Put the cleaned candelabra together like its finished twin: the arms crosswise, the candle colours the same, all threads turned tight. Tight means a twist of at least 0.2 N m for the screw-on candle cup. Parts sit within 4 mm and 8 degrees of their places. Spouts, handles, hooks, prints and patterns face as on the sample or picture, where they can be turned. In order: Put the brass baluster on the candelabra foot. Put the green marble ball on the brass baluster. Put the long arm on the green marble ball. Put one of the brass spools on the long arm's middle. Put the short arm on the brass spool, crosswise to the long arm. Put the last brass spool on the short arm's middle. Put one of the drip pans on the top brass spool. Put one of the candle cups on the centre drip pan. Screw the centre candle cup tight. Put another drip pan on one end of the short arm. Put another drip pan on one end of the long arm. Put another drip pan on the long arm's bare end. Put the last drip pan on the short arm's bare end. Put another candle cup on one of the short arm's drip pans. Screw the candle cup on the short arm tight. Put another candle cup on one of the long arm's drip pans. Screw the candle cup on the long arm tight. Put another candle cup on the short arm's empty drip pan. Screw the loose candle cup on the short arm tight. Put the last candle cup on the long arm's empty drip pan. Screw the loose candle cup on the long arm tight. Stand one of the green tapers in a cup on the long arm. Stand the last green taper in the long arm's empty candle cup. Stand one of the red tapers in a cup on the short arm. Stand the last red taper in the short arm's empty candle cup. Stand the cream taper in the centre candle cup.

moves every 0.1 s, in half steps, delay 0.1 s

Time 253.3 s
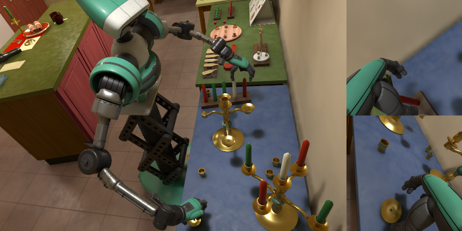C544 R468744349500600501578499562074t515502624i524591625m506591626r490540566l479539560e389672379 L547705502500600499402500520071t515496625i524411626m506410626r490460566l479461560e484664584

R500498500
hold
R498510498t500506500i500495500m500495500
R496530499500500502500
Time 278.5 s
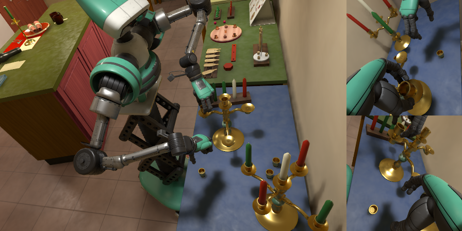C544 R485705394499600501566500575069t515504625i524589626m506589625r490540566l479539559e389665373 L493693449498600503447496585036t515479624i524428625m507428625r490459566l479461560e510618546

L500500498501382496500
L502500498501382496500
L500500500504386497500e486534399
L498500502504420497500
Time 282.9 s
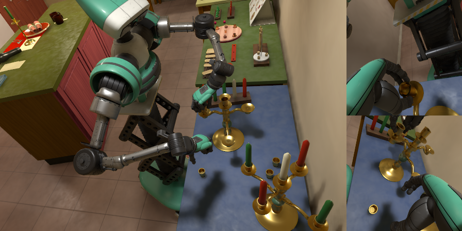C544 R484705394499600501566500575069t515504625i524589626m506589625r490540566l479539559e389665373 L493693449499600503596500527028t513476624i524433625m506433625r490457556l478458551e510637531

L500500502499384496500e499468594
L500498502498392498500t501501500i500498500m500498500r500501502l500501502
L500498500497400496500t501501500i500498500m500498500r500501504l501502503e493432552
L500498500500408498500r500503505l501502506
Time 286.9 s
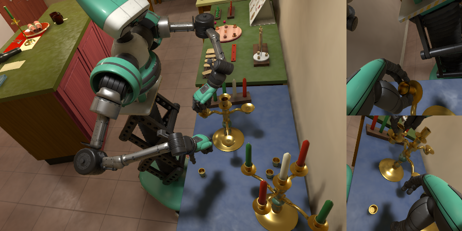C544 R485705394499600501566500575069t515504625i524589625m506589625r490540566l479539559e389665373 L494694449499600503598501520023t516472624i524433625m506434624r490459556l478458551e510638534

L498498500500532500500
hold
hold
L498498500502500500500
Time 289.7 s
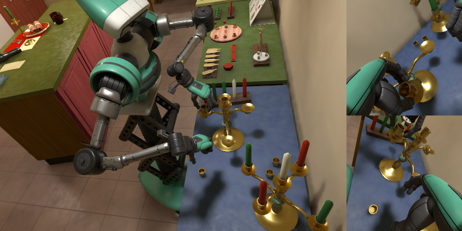C544 R485705394499600501566500575069t515504625i524589625m506589625r490540566l479539559e389665373 L493693449499600501405498530036t515478624i524427626m506427626r490460566l478461559e511630534

L498500502504460499500
L500500502
hold
hold
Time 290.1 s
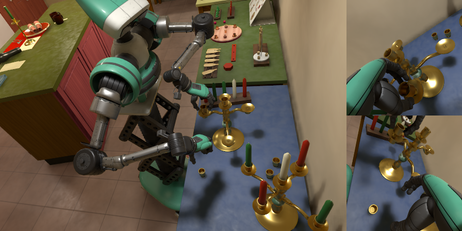C544 R485705394499600501566500575069t515504625i524589626m506589625r490540566l479539559e389665373 L493693449499600502400499503036t515478624i524427626m506427626r490460566l478461559e509634524

hold
hold
L500498500
hold
hold
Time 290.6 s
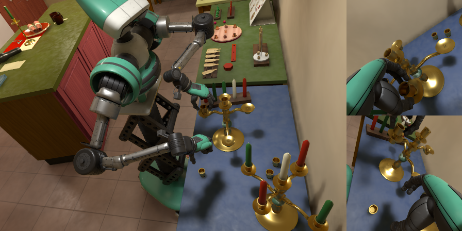C544 R484705394499600501566500575069t515504625i524589626m506589625r490540566l479539559e389665373 L493693449499600502400499503036t515478624i524427626m506427626r490460566l478461559e509634524

hold
L500500500500504500500t500497501i500506500m500505500
L500500500500508500500t500491501i500511500m500510500
L500500500500516500500t500489500m500512499
L500500500500526500500t500494499i500507499m500506499
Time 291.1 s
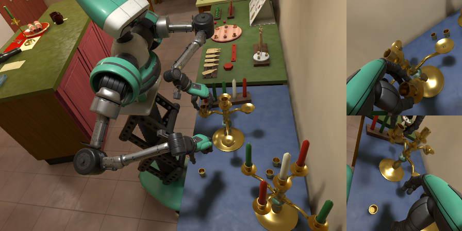C544 R484705394499600501566500575069t515504625i524589626m506589625r490540566l479539559e389665373 L493693449499600502400499506028t515475625i524433626m506432626r490460566l478461559e509634524

L500502500498556502500i499504499m500501499e510474553
L500502500499586504500t501490497i499506498m500503498r500500498l500500499
L498500502499606504500t502484496i498507498m500506498r500500497l501500497
L498500502498610502500t502483495i499508497e498480600
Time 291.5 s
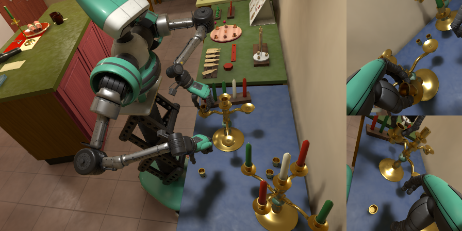C544 R484705394499600501566500575069t515504625i524589626m506589625r490540566l479539559e389666373 L493694449498600502409497541024t515474625i524436626m506435625r490460566l478461559e511630534

L500500502498610502500m500506498r500500497
L500500500501608504500i499509497r500500497l500500498
L500500500499598504500t500485496m500507497l500500498e491468542
L500500500499588504500r500500497l500499498
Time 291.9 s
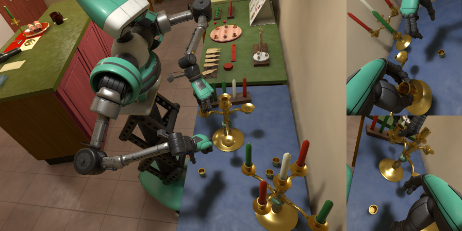C544 R485705394499600501566500575069t515504625i524589626m506589625r490540566l479539559e389665373 L493694449499600504461496592022t516472624i525435626m506435625r490460562l479461556e510626550

L500498500499582504500
L500498500499580504500r500499497l500499498
L500498500498580502500e504566491
L500500500498588502500e504586479
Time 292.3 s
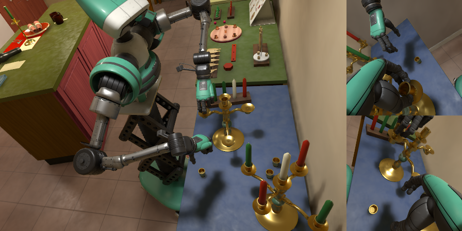C544 R484705394499600501566500575069t515504625i524589626m506589625r490540566l479539559e389665373 L493694449498600503519497598022t515473624i525436625m506435625r491460559l479459554e510623552

L500500502500600502500m500506498r499499498l500499498
L500500500501608504500
L500500500501610504500
L500500500499610504500t502485496r500498499e497514407
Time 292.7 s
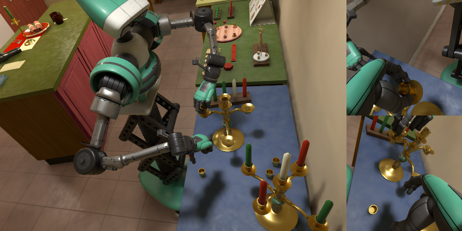C544 R485705394499600501566500575069t515504625i524589625m506589625r490540566l479539559e389665373 L493694449499600503575499566022t515472624i525436625m506435625r490458556l478458551e511637544

L500500500498610502500
L500498500500584500500
L500498500500542500500
hold
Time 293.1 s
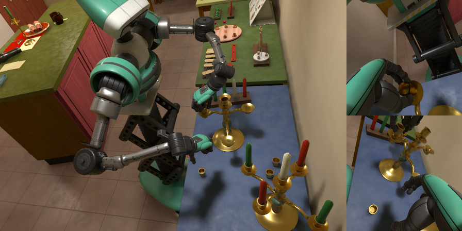C544 R485705394499600501566500575069t515504625i524589626m506589625r490540566l479539559e389665373 L493694449498600503600502502022t516473624i525436625m506435625r490457556l478458551e509640526

hold
hold
hold
hold
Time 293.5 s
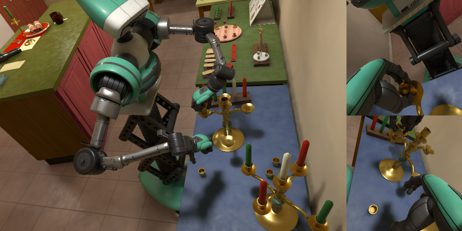C544 R485705394499600501566500575069t515504625i524589625m506589625r490540566l479539559e389665373 L493694449499600503600501497022t516473624i525435626m506435625r490457556l478458551e509640525

hold
L500498502
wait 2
L500498502500498500500t500489497i498506498m500505498
L500496502500492500500t500497500i500502500m500501500
L500496502500484500500t500501500i500499500m500499500
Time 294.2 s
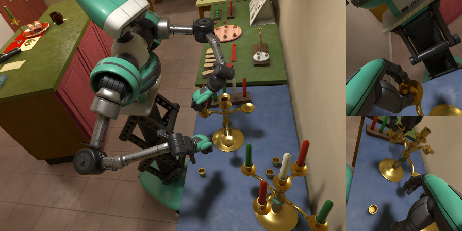C544 R484705394499600501566500575069t515504625i524589626m506589625r490540566l479539559e389665373 L493693449499600503600501498023t515473624i524435626m506435625r490457556l478458551e509639525

L500498500502474500500t501501500i500499500m500499500e504494524
L500500500502444498500t501502500i500498500m500498500
L500500500500412498500t501502500i500498500m500498500
L500498502500394498500t500505500i500493500m500495500r500501502l500501501e504488599
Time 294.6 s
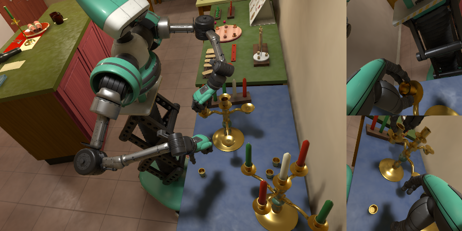C544 R485705394499600501566500575069t515504625i524589626m506589625r490540566l479539559e389666373 L493693449499600504596500526027t516475625i525433626m506432626r490457556l478458551e510639530

L500498502500392498500t500504500r500502504l500502504
L500498500499394496500i499496500r500504505l500501503
L498500500499396496500i499500500r500502506l501501505e495452562
L498498500500402498500r500500504
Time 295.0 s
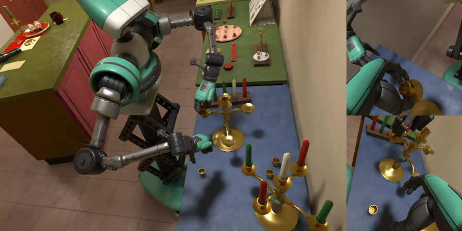C544 R485705394499600501566500575069t515504625i524589625m506589625r490540566l479539559e389665373 L494693449499600504554498584036t515479625i524427626m506428626r490460560l478460554e510635548

L498498500498410498500r500499503l500500503e495458527
L498500498500412498500r500500502l500500502e497512517
L498500500500406498500r500500502l500500502e498544502
L500500500500398498500r500500502
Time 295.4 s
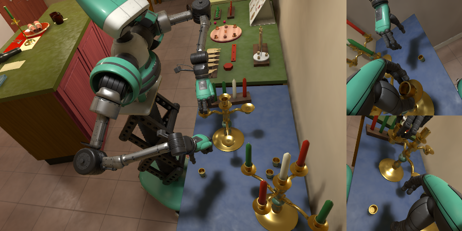C544 R484705394499600501566500575069t515504625i524589626m506589625r490540566l479539559e389665373 L493693449498600503494497600036t515479625i524428626m506428626r490460564l478460558e510629555

L502498498499392496500
L502498498501390496500l501501501
L500500498501390496500e505520406
L502500500503390495500e503504394
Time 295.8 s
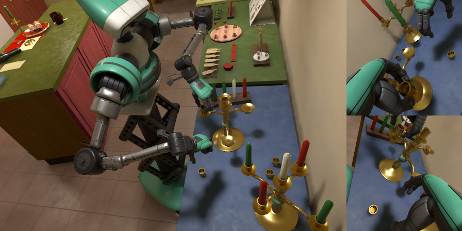C544 R485705394499600501566500575069t515504625i524589626m506589625r490540566l479539559e389665373 L493693449498600502429497570036t515479625i524428626m506428626r490460566l479461560e510636547

L500500500503388495500
L500500500504402497500e490496398
L498498500504440497500
L500498502504476497500
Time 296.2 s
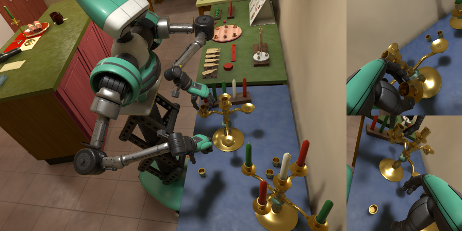C544 R485705394499600501566500575069t515504625i524589625m506589625r490540566l479539559e389665373 L493693449498600501400498508036t516479625i524428626m506428626r490460566l479461560e510638528

hold
hold
hold
hold
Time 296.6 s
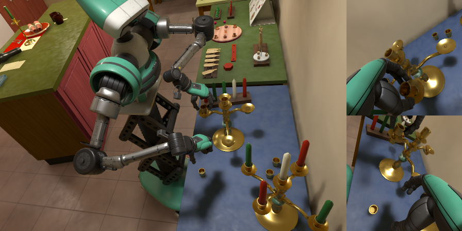C544 R485705394499600501566500575069t515504625i524589625m506589625r490540566l479539559e389665373 L493693449499600502400499503036t516479625i524428626m506428626r490460566l479461560e509637524

hold
L500500498
hold
hold
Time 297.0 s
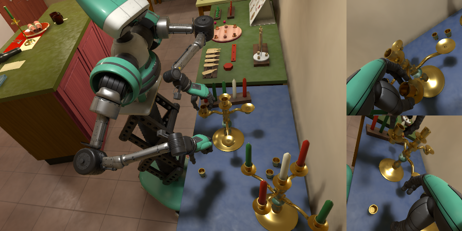C544 R484705394499600501566500575069t515504625i524589625m506589625r490540566l479539559e389665373 L493693449499600503400499503036t516479625i524428626m506428626r490460566l479461560e509637524

L500500500498504500500t499498500i500503500m500502500
L500500500498508500500t499492500i500509500m500508500
L500500502500516502500t500487500i500512500m500512500
L500502502500526502500t500495499i500504499m500503499l500500499e506482523
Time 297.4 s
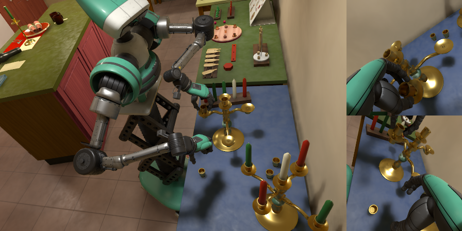C544 R484705394499600501566500575069t515504625i524589626m506589625r490540566l479539559e389665373 L493693449499600502400499507027t515475625i524433626m506432626r490460566l479461560e509637525

L500502500500556502500t501491497i499504498m500503498r500500498l500500498
L500502500500588502500t501485495i499505497m500505496r500500497l500500497
L500500502498606502500i499506498l501500497
L500500502499608504500i499507498m500506498r500500497e500474602
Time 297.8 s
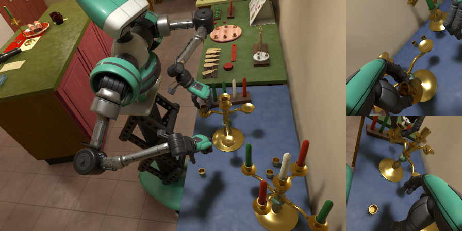C544 R484705394499600501566500575069t515504625i524589625m506589625r490540566l479539559e389665373 L493694449499600503413497549023t515473624i524435625m506434625r490460564l479461557e511633534

L500498502499608504500r500500497l501499497
L500500500499608504500
L500500500499600504500r500500497l500500498e492474548
L502498500497590505500l500500498e495468519
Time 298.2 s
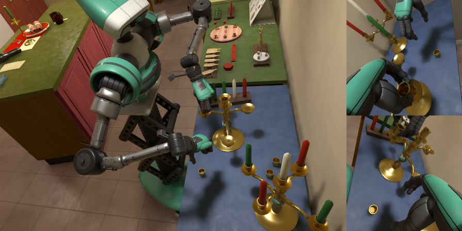C544 R485705394499600501566500575069t515504625i524589625m506589625r490540566l479539559e389665373 L493694449499600504470496595023t515473624i524435625m506434625r490460561l479460554e510629551

L502498500496584503500r500499497l500500498
L502500500498584502500
L502498500501584504500e503548485
L502500500501592504500r499499498l500499499
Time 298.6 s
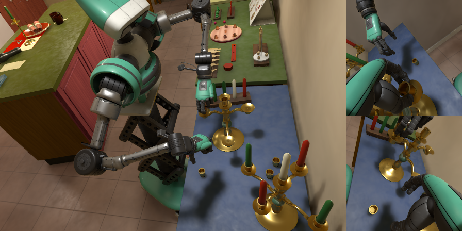C544 R484705394499600501566500575069t515504625i524589625m506589625r490540566l479539559e389666373 L493694449500600503528497596023t516473624i524435625m506434625r491459558l479460552e510626553

L502500500501602504500
L500500500501608504500
L500500498501610506500e502526408
L500500498501610506500t499487496r500498499l500499500
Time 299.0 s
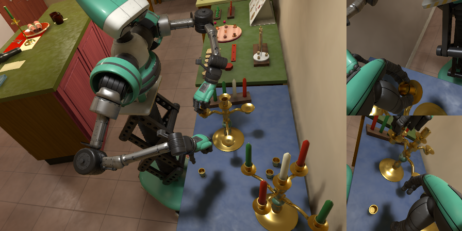C544 R484705394499600501566500575069t515504625i524589625m506589625r490540566l479539559e389665373 L493694449500600503583499556023t516473624i524435625m506434625r490458556l479459551e511637544

L500498498501608504500
L500498498501578504500
hold
hold
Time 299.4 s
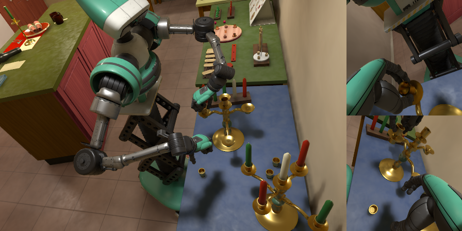C544 R484705394499600501566500575069t515504625i524589625m506589625r490540566l479539559e389665373 L493694449499600502600501498023t517472624i524434625m506434625r490457556l478459551e509639526

L498498500502502500500
Lt497487497
hold
hold
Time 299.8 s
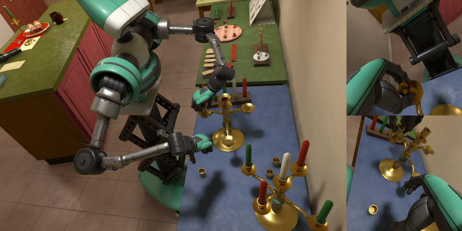C544 R485705394499600501566500575069t515504625i524589626m506589625r490540566l479539559e389665373 L493694449499600503600501497023t516473624i524434625m506434625r490457556l478459551e509639525

L500498500500496500500t497489497i499506498m500505498e501492504
L500498500500492500500t499495499i500503500m500502500
L500498500500484500500t500501500i500499500m500499500
L498498498500472500500i500499500m500499500
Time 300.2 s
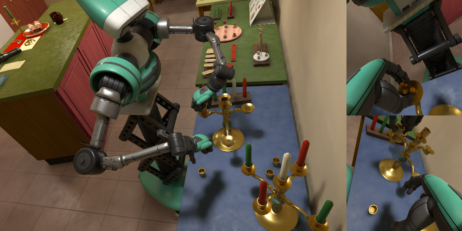C544 R485705394499600501566500575069t515504625i524589625m506589625r490540566l479539559e389665373 L493694449499600503600501500024t516473624i524434626m506434625r490457556l478459551e509638525

L500498500500440498500t500502500i500498500m500498500
L500500500502408498500t500502500i500497500m500498500e508492586
L501500504501388496500t500503500i500496500m500496500
L498498502499384496500r500501501l500500501
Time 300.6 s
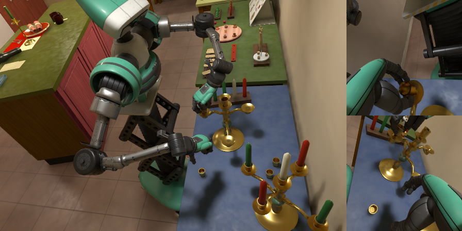C544 R485705394499600501566500575069t515504625i524589625m506589625r490540566l479539559e389665373 L493694449499600504589499546030t516476624i524431626m506431625r490457556l478459551e510638535

L498498500497390496500i500498500r500502504e496460580
L498498500498398498500t499501500m500499500r500501503l501502505
L500498500498406498500i500499500m500499500r500502506l500501503
L500498500500412498500r500501505l501503504e495460519
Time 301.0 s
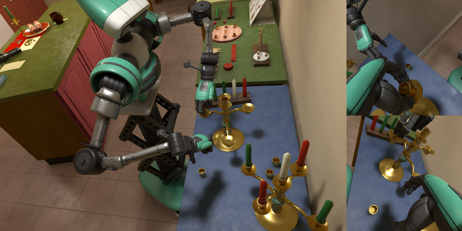C544 R484705394499600501566500575069t515504625i524589625m506589625r490540566l479539559e389666373 L493694449499600503535497594034t516478624i524429625m506428625r490458559l478460554e510631551

L498500500500416498500r500500504l501502503
L498500500500412498500r500500502l501501503
L500498500500406498500r500500502
L502498498500398498500
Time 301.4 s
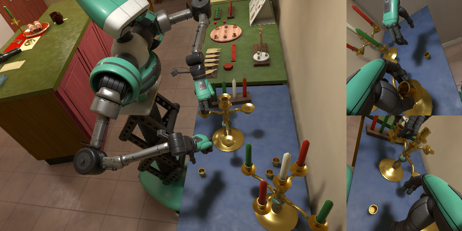C544 R484705394499600501566500575069t515504625i524589625m506589625r490540566l479539559e389665373 L493694449498600503476497597035t515478624i524428625m506428625r490459564l479462558e510625553

L502498498501390496500r500500502l500500501
L502500498501384496500e507520403
L500498498501382496500
L500498498501398496500l500499501
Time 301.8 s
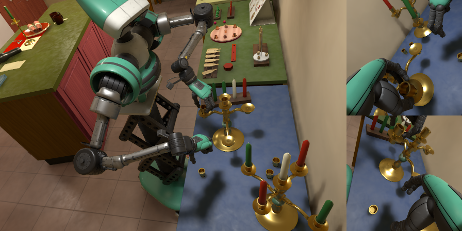C544 R485705394499600501566500575069t515504625i524589626m506589625r490540566l479539559e389665373 L493694449498600502416497554035t515478624i524428625m506428625r490459566l479462559e511630541

L498498500502440498500
L500500502
L501500504502496500500
hold
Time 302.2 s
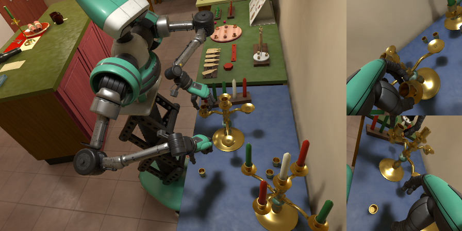C544 R484705394499600501566500575069t515504625i524589626m506589625r490540566l479539559e389665373 L493693449498600501402498521035t515478624i524428625m506428625r490459566l478461560e510633529

L500500500
Lt500499500i500502500m500502500
L500500498500504500500t500493500i500505500m500507500e500492500
L500500500500508500500t500495500i500505500m500505500
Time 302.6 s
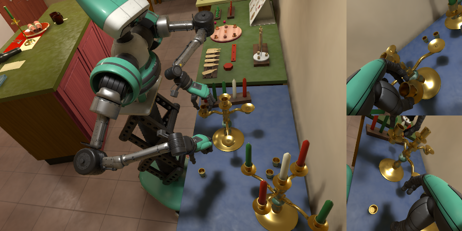C544 R484705394499600501566500575069t515504625i524589626m506589625r490540566l479539559e389665373 L493693449499600502402498520034t515478624i524429625m506429625r490459566l478461560e510633528

L500500502500514500500t500496500i500506500m500505500
L500500502500522502500t500501500i500506500m500505500
L500500502500550502500t500496499i499502499m500502499
L500502502500582502500t501481494i498507497m499508496r500500498l501500498e504478579
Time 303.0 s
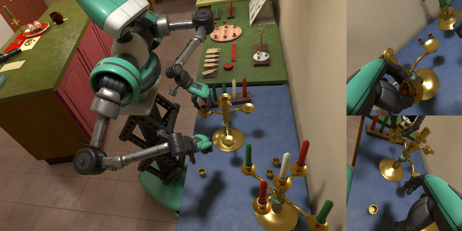C544 R484705394499600501566500575069t515504625i524589626m506589625r490540566l479539559e389665373 L493693449498600502405498532025t516475625i524435626m506434626r490459566l478461560e510632530

L498500502498604502500t502467487i498513495m499513493r500500497
L498500502499610504500t502459481i498519493m499518492l501500497
L500498500499608504500i498520493r500500497e491482575
L500500500499604504500t499462482i497521492m500518492r500500497l501500497e492468548
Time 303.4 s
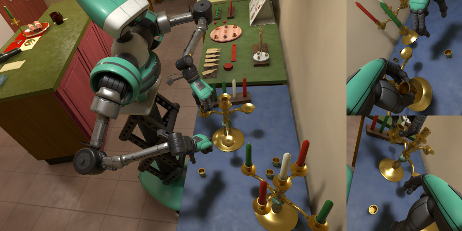C544 R484705394499600501566500575069t515504625i524589625m506589625r490540566l479539559e389665373 L493694449498600503448496585020t521470623i524435625m505436624r490459563l479461557e511628547

L500498498496576503500t496463482r500500497e494464523
L500498498496538503500t493463482r500500497l500500498
Lm501515493r500500497l500500498
L498498498500502500500t490464482l500500498
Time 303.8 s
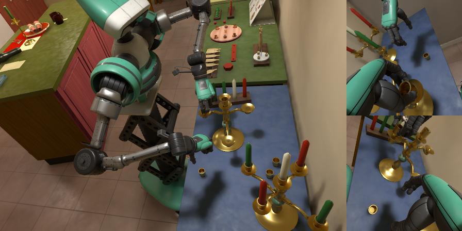C544 R485705394499600501566500575069t515504625i524589625m506589625r490540566l479539559e389666373 L494694449498600502488497599019t525470623i523435625m504438624r490459560l479461554e510623553

Lt488465483m501514493r500499497l500499498
Lt487465484i498520493
L496498499500506500500t486466484i498519493m501513494l500499499
L498498498500520502500t486467484r499499499l500499499
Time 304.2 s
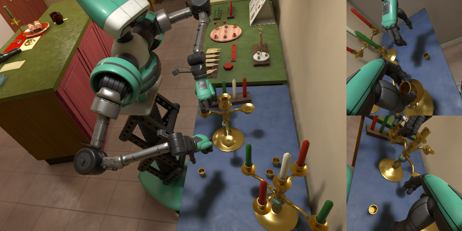C544 R485705394499600501566500575069t515504625i524589625m506589625r490540566l479539559e389666373 L494694449499600502488497599019t524470624i523435625m505438624r490459557l479460552e510623553

L498498498500530502500t485468485i498518494m501513494
L498498498500524500500t485468485i498517494m501513494r499499499l500499499
Lr500499499
hold
